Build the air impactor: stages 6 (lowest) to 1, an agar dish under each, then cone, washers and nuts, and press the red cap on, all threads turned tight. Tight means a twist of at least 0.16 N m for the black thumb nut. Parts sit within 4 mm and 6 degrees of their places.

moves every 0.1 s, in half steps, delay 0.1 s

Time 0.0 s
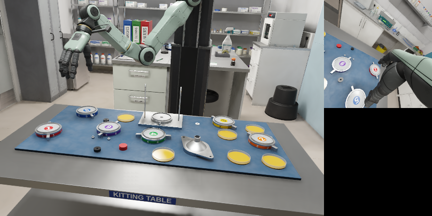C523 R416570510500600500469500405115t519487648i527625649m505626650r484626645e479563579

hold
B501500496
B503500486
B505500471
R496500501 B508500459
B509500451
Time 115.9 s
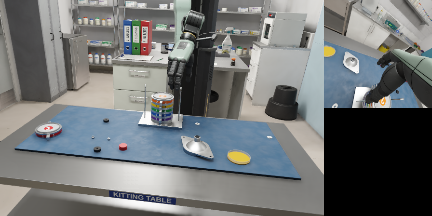C523 R525572489500600501452500412106t520493649i531618650m508619650r487549579e529567586

R569532431498488499500
R569532431498488499500
R571532428498488499500
R571534428498488499500
R571534428498488499500
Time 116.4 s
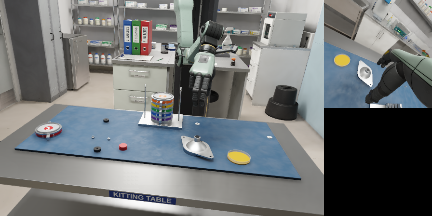C523 R545581470500600501462500408106t520493649i531618650m508619650r487549579e535562574

R569532431498490499500
R569532431498490499500
R569532431498490499500
R566532434498492499500
R559528440498494499500
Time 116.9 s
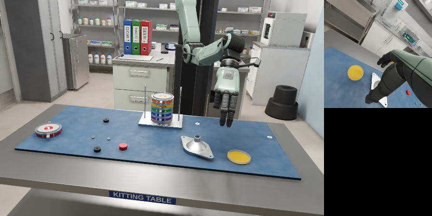C523 R564590450499600501472501404106t520493649i531618650m508619650r487549579e543553559

R544522454498496499500
R528514470498496499500
R513508486
hold
hold
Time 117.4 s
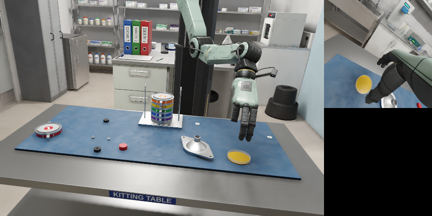C523 R575595439500600501476501403106t520493649i531618650m508619650r487549579e549545550

hold
hold
hold
R500504500
R500516500e500518500
R500532500e500536500
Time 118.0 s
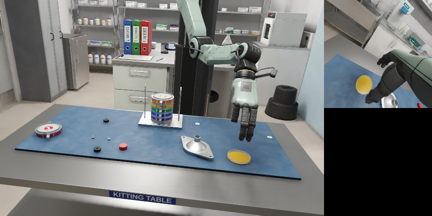C523 R575595439500600500476500403106t520493649i531618650m508619650r487549579e549546550

R498546500e500544502
R500548500e500542502
R500546500e500542500
R500536500e500542500
R500520500e500532500
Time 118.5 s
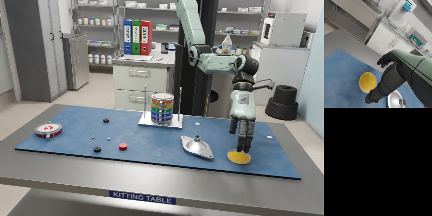C523 R575607439500600500476500403106t520493649i531618650m508619650r487549579e549556550

hold
hold
hold
hold
hold
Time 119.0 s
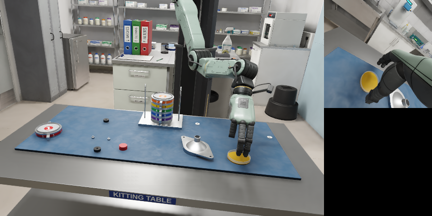C523 R575610439500600500476500403106t520493649i531618650m508619650r487549579e549560550

R498516500t500503500i500497500m500497500
R498530500t500504500i500495500m500495500
R498540500t500504500
R500544500t500504500i500496500m500495500
R500538502t500504500
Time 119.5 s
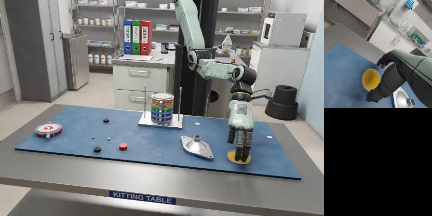C523 R575617439500600500476500403097t520497649i530613650m508614650r487549579e549561550

R500526502t500501500i500499500m500499500
R500514500t500508501i500496501m500496500r500500499
Rt500501500i500499500m500499500r500500501
Rt500505500i500498500m500497500r500500499
Rt500496499i500502499m500501500r500500501
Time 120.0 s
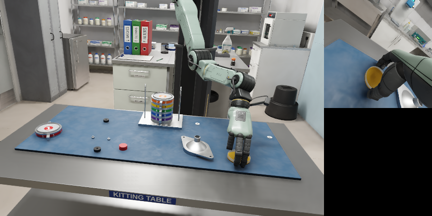C523 R575622439500600500476500403087t520503649i530610650m508610650r487549579e549561551

Rt500498500i500501500m500498500
Rt500501500i500497500m500495500
Ri500495500m500495500
Rm500495500
Rt500502500i500496500m500495500
Rt499502500i500495500m500495500
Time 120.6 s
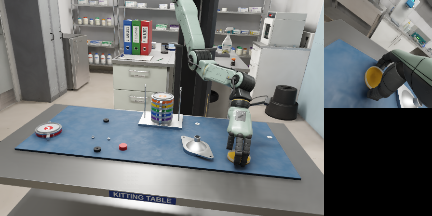C523 R575622439500600500476500403082t520504649i530606650m508605650r487549580e549561551

Rt499502500m500495500
Rt500499500i500495500m500499500
Rt500498500i500495500
Ri500495500m500501500
Rt500502500i501500500m500498500r500500499
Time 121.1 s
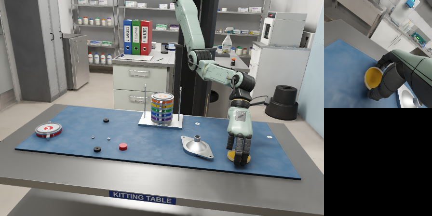C523 R575622439500600500476500403077t519504649i530600650m508601650r487549580e549561551

Rt500506500i500501500m500497499r500500497
Rr500500496
Ri499498500
Ri500497500m500497500r500500497
Rr500500497
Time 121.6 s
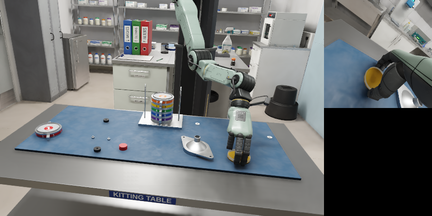C523 R575622439500600500476500403076t519505649i531600650m508600650r487549576e549561551

Rr500500497
R500496500r500501497
R500482500
R499464502
R495440505
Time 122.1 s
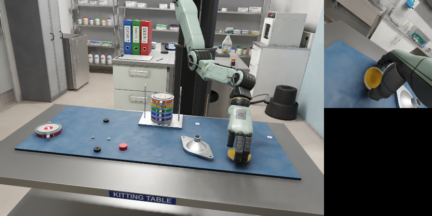C523 R575619439500600500476500403076t519505649i531600650m508600650r487550572e549561551

R492420508500498500500
R482406517
R472404528
R460410539502498500500
R449420550502496500500
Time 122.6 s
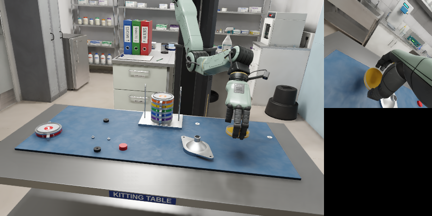C523 R570596444500600499477499403076t519505649i531600650m508600650r487550572e547563553

R437436559502496501500
R432448567502496501500
R427460570
R426470572502496501500
R424474573502496501500
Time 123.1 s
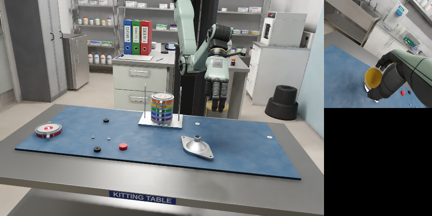C523 R552580462500600499480499402076t519505649i531600650m508600650r487550572e539570561

R424474575502496500500
R424474575t501505500i499498500
R422474575502498501500
R422474573502496501500
R424476573
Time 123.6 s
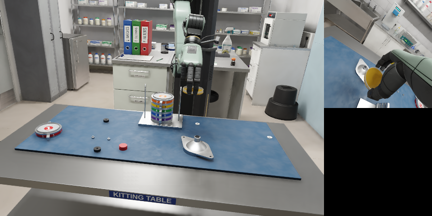C523 R532573482500600498483499401076t520505649i530600650m508600650r487550572e529577573

R424476575502496501500
R424480575
R426496572504498501500
R430518567504498499500
R447548551502498500500
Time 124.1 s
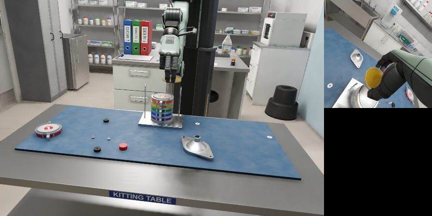C523 R511569502500600499486499401076t520505649i530600650m508600650r487550572e521580582

R465570534
R484564517
R495546505500498502500
R498524500
hold
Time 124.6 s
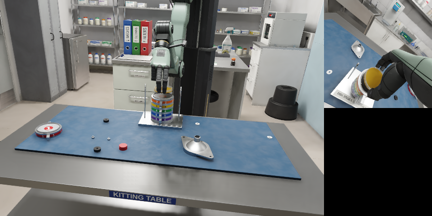C523 R505584509500600500488500401076t520505649i530600650m508600650r487550572e522584599

hold
hold
R500512500
R500526500t499505501
R500528500
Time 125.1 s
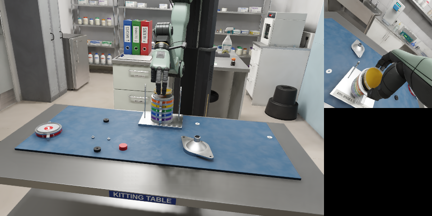C523 R504586508500600500488500401076t520505649i530600650m508600650r487550572e522584601

R500520500
R500510500
R500504500
hold
hold
Rt500503500i500498500m500498500
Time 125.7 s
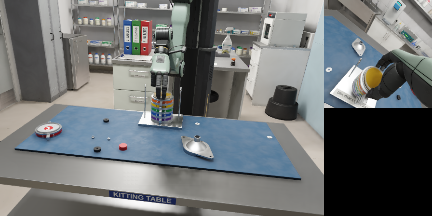C523 R504589508500600500488500401076t519505649i530600650m508600650r487550572e523585604

R500498500t500501500i500499500m500499500
Rt500499500i500501500m500501500
R500494500
R500484500t500499500i500502500m500501500
R498470500500502500500t500499500m500502500
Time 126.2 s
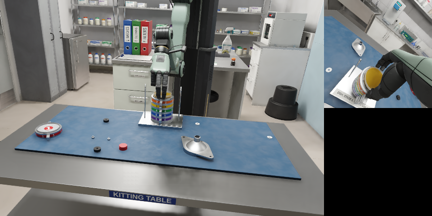C523 R504588508500600500488500401078t519503649i530601650m508601650r487550572e523585604

R491444498500504500500t500497500i500503500m500503500
R482424494500504500500t500493500i500509500m500509500r500499503
R457424486502504500500t500489500i500514500m500515500r500499505
R433438480502506500500t500488499i500513500m500516500r500499506
R413466475500508500500t500491499i500511500m500512500r500500505
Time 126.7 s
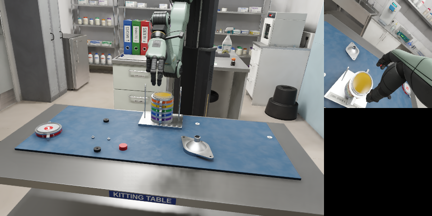C523 R498571506500600500484500401100t519494649i530613650m508613650r487549575e518582590

R402494471500508500500i500507500r500500503
R400514470500508500500
R400524470500510502500t501501501r500500501
R400528470500510502500
R400528470499510502500t500503501
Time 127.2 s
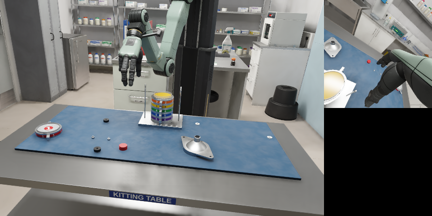C523 R471572498501600501476501403115t519488648i531622650m508621650r487548579e506577579

R400528470499510502500
R400528470499510502500
R400528470499510502500
R401528469499510502500
R400528470499510502500
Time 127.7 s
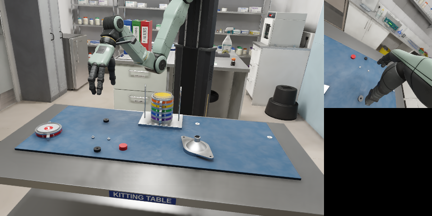C523 R443580490501600501468501405112t519491649i531622650m508621650r487549580e494572574

R400528470499510502500
R400528470499512502500
R401528469499510502500
R401528469497510503500
R404530471497510503500
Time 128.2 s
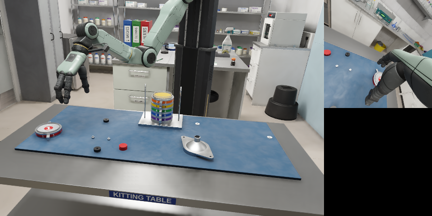C523 R415587482501600501459501409112t519491649i531622650m508621650r487549580e481562568

R413534473499508502500
R421536475499506502500
R435548479499506504500
R453564485499506504500
R468570489499504502500
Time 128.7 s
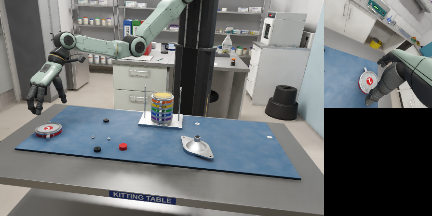C523 R393598476501600501453501412112t519491649i531622650m508622650r487549580e467549561

R483558492497504503500
R497540495
R503520497
hold
R502502500
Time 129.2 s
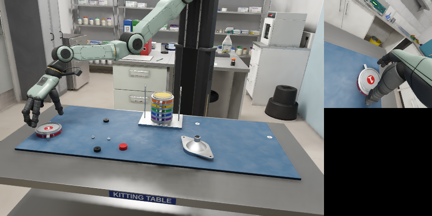C523 R389609474500600500451500413112t519491649i531622650m508622650r487549580e465545559

hold
R500506500
R502518500
R502530500
R500540498500502500500
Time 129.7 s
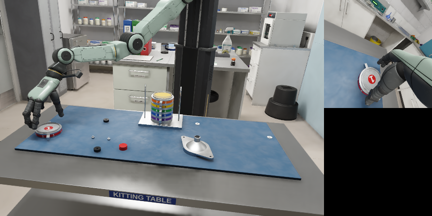C523 R390612474500600500451500413112t519491649i531622650m508622650r487549580e465545559

R500542498
R500534500
R500522500
R500508500
hold
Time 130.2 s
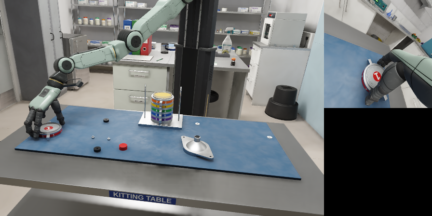C523 R390621474500600500450500413112t519491649i531622650m508622650r487549580e463542558

hold
hold
Rt500502500i500499500m500498500
Rt500504500i500497500m500496500
Rt500505500i500497500m500496500
Rt500504500i500497500m500496500
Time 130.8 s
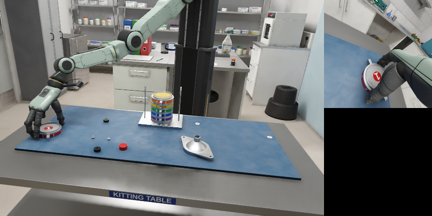C523 R390621474500600500450500413106t520494649i530619651m508619650r487549580e463542558

Rt500504500i500497500m500496500
Rt500504500i500497500m500496500
Rt500504500i500497500m500495500
Rt500504500m500495500
Rt500499500i500497500m500501500
hold
Rt500504501i500501500m500498500
Rt500515501i500498501m500493500r500500498
Rt501523501i500493501m500489500r500500496
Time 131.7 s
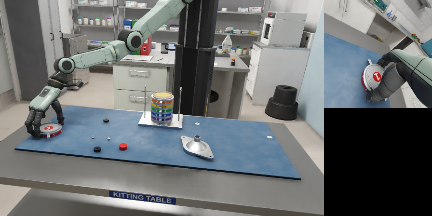C523 R390621474500600500450500413097t520498649i530614650m508614650r487549580e463542558

Rt501524500i500490501m500488499
Rt500522500i499489501r500500496
Ri499490501r500500497
Rr500500497
Rr500501497
